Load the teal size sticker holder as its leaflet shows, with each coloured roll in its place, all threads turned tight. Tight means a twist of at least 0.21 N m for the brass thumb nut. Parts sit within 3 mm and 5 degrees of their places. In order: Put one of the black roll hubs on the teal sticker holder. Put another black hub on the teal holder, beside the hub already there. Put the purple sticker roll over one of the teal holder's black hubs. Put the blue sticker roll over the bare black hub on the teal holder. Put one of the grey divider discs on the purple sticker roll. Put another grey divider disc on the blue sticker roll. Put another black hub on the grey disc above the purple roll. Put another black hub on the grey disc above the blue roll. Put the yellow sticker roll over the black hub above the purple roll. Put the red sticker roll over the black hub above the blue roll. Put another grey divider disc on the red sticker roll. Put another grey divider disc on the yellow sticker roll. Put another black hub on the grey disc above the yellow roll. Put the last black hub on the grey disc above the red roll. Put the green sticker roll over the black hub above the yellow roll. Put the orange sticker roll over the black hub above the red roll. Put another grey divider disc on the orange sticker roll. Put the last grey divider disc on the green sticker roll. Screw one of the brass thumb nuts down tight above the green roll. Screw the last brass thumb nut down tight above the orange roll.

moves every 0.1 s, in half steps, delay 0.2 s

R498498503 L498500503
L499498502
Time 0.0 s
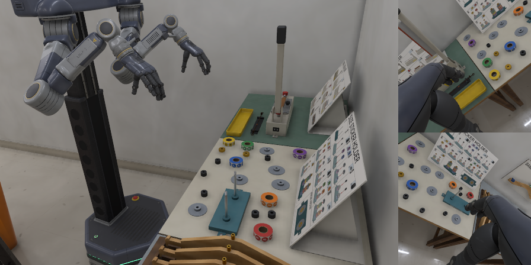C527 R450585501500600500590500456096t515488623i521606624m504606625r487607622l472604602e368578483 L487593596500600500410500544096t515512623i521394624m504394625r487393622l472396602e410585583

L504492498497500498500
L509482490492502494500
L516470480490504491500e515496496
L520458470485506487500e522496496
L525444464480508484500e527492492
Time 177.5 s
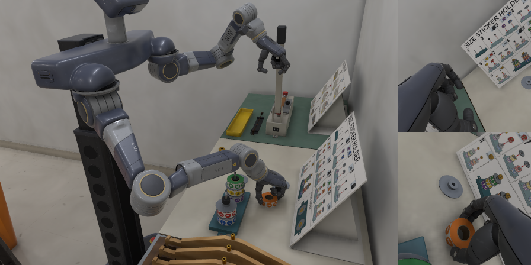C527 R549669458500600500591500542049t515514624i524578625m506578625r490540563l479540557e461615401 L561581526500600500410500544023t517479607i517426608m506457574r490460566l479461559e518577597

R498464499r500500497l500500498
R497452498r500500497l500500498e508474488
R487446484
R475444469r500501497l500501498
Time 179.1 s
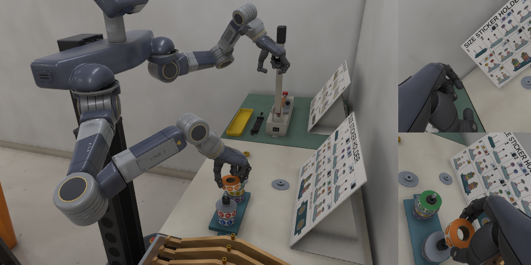C527 R512633436501600500591499541049t515513624i524577625m506577625r490542556l478542551e426604383 L561581526500600500410500544023t517479607i517426608m506457574r490460566l479461559e518577597

R499500502
hold
hold
hold
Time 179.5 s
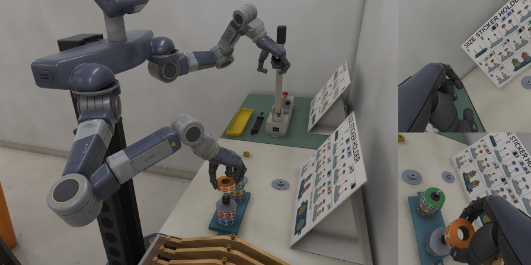C527 R511634436500600500591500542049t515513624i524577625m506577625r490542556l478542551e425604383 L561581526500600500410500544023t517479607i517426608m506457574r490460566l478461559e518577597

hold
R496498502
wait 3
R500510500
R503520499
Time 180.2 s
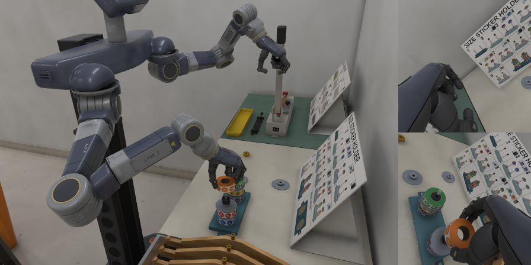C527 R511633436500600500591500542049t515513624i524577625m506577625r490542556l478542551e425604383 L561581526500600500410500544023t517479607i517426608m506457574r490460566l478461559e518577597

R501520498
R498514499
R497508501
R497508501
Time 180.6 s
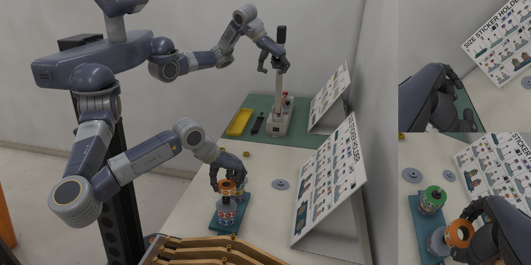C527 R511637435500600500591500542049t515513624i524577625m506577625r490542556l478542551e424606384 L561581526500600500410500544023t517479607i517426608m506457574r490460566l478461559e518577597

R499514502
R499518502
R497518501
R498516499
